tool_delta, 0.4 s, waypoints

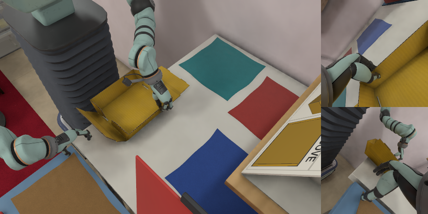R -282 754 388, 13 98 14, 70 -19 68, 66, tips 12 0 105, 18 78 106, 3 78 105. L -5 738 525, -4 100 4, -76 -6 64, 0, tips 12 -36 104, 18 -44 105, 2 -45 105. Base. Camera 780, -1 81 58, 100 1 0

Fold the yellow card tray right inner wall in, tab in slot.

R500500500500500500499t500500500i500500500m500500500 L499505502518501500501t506466477i497526483m502514492
